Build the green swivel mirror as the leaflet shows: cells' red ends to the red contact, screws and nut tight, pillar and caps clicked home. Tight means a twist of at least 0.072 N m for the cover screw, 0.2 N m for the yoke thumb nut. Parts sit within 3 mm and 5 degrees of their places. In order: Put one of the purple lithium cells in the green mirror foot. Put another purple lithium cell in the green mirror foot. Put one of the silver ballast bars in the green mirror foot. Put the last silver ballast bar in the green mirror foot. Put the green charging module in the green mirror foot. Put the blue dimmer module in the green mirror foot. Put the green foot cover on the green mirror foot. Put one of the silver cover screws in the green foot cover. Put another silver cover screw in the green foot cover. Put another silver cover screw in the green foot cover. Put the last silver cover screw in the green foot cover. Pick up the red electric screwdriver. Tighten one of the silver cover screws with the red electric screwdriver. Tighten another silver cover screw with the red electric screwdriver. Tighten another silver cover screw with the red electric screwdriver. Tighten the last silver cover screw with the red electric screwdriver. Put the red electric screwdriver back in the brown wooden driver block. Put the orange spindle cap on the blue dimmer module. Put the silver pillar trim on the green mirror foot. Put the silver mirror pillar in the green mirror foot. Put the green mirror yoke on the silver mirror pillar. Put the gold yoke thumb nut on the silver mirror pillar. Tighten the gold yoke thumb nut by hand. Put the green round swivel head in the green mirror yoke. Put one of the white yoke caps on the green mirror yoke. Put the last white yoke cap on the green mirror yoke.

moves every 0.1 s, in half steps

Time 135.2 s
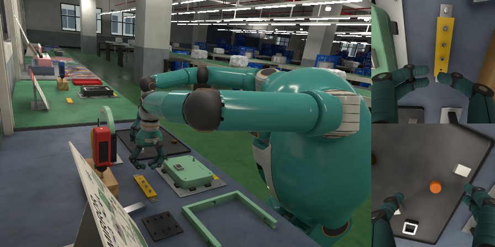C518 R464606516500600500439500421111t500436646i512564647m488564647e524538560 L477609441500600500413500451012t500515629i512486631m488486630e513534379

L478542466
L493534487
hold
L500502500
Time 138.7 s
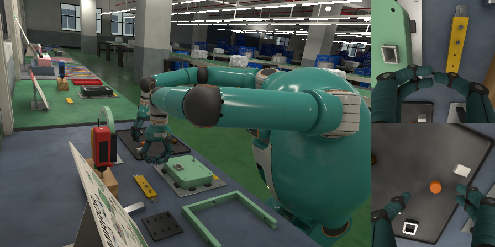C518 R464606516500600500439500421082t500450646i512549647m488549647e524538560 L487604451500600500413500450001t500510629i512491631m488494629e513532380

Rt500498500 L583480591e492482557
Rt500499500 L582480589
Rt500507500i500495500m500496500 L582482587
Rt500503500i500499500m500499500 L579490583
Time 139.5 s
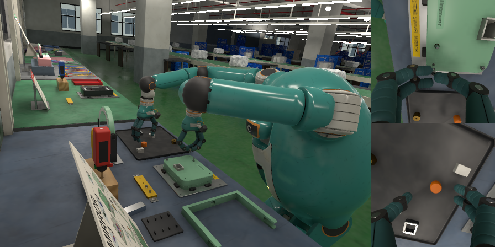C518 R464606516500600500439500421077t500452645i512547647m488547647e524538560 L514605480500600499413499450001t500510629i512491631m488494629e512531407

L500516502502500500500
hold
hold
L500504498
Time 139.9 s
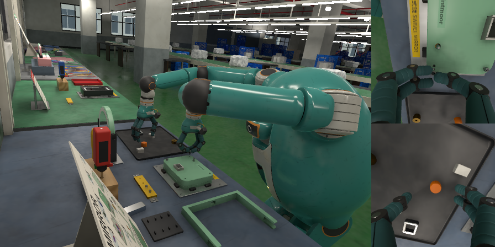C518 R464606516500600500439500421078t500451646i512547647m488547647e524538560 L514606480500600500413500450001t500510629i512491631m488494629e512533407

L501508496
L501508496
L500506498
hold
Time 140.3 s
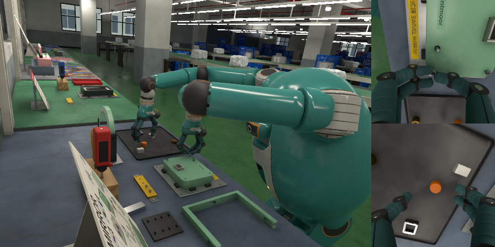C518 R464606516500600500439500421078t500451646i512547647m488547647e524538560 L514608479500600500413500450001t500510629i512491631m488494629e512534406

hold
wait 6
L500502502
hold
L500504500
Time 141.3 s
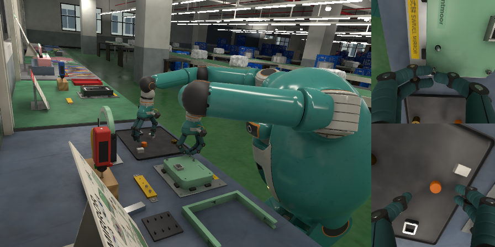C518 R464606516500600500439500421078t500451646i512547647m488547647e524538560 L514608480500600500413500450001t500510629i512491631m488494629e512534406

L500506500
L500508500
L500508500
hold
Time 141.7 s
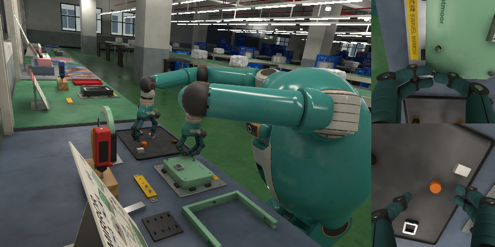C518 R464606516500600500439500421078t500451646i512547647m488547647e524538560 L514609480500600500413500450001t500510629i512491631m488494629e512535407

L500502500
hold
Li500504498m500501500
hold
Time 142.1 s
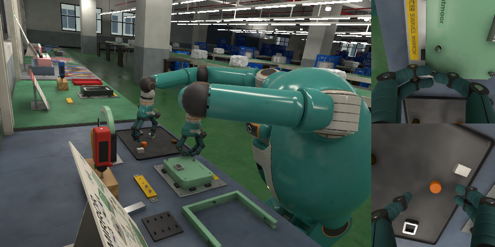C518 R464606516500600500439500421078t500451646i512547647m488547647e524538560 L514610480500600500413500450000t500510629i512491630m488494629e512535407

Rt500509500i500492500m500492500 Lt500499500i500502499
Rt500512500i500489500m500489500 Lt500500499i500499500m500499500
Rt500511500i500489500m500489500 Lt500502500i500498500m500498500
Rt500511500i500488500m500488500 Lt500503500i500497500m500496500
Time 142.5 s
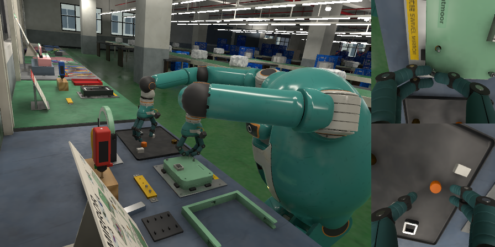C518 R464606516500600500439500421059t500462646i512538647m488538647e524538560 L514610480500600500413500450002t500511629i512489631m488494629e512535407

Rt500511500i500488500m500488500 Lt500504500i500496500m500495500
Rt500503499i500497499m500497499 Lt500504500m500494500
Rt500503500i500497500m500497500 Lm500495501
Rt500503499i500498499m500498499
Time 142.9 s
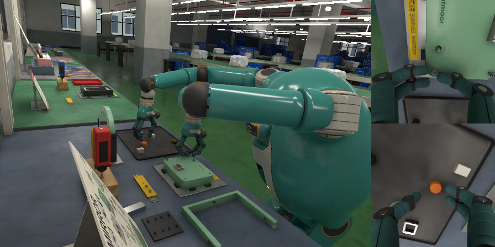C518 R464606516500600500439500421043t500470645i512530647m488530647e524538560 L514609480500600500413500450012t500515629i512486631m488487630e512535407

Rt500508499i500494499m500494499
Rt500501500i500499500m500499500
Rt500504500i500496500m500496500
Rt500499501i500500501m500500501
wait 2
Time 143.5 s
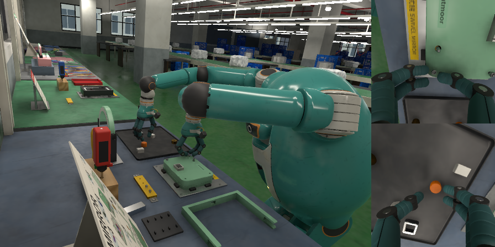C518 R464606516500600500439500421035t500474646i512526647m488526647e524538560 L514609480500600500413500450013t500515629i512486631m488486630e512535407

Rt500499500 L500488500
L500468500
L486460481
L460468445
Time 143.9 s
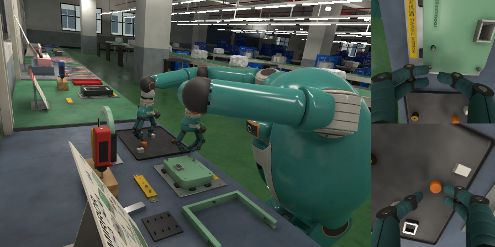C518 R464606516500600500439500421036t500473646i512527647m488526647e524538560 L513604478500600500413500450013t500515629i512486631m488486630e512532404

L442482418
L431492408
L430498409
L431500408
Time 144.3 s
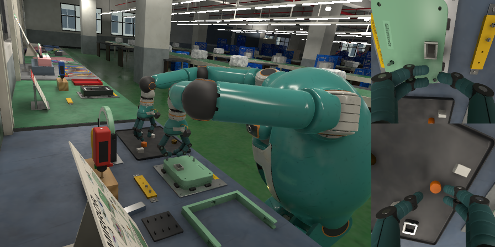C518 R464606516500600500439500421036t500473646i512527647m488526647e524538560 L497602456500600500413500450013t500515629i512486631m488486630e512530386

L431502406
L431500406
L434514412e514500450
L443540426
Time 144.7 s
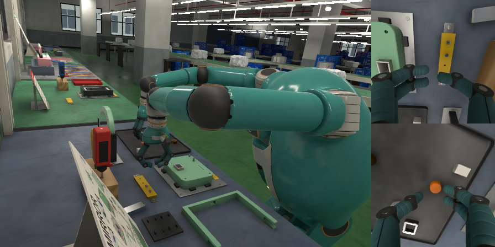C518 R464606516499600500439500421036t500473646i512527647m488526647e524538560 L482604437500600501413500450013t500515629i512486631m488486630e515530372

L463554449
L482554475
L495538495
L500518502
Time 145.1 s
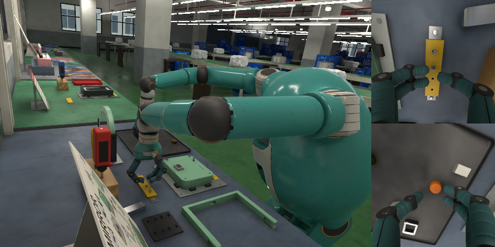C518 R464606516500600500439500421036t500473646i512527647m488526647e524538560 L479614432500600500413500450013t500515629i512486631m488486630e516536370

hold
hold
L500510498
L500522498
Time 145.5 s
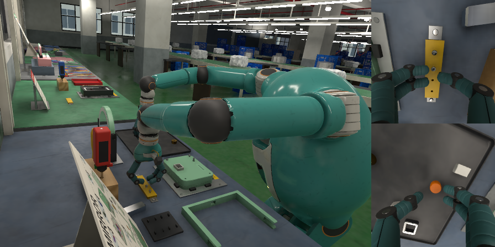C518 R464606516500600500439500421036t500473646i512527647m488526647e524538560 L479616432500600500413500450013t500515629i512486631m488486630e516536370

L500524498
L500516500
L502508500
hold
L500502500
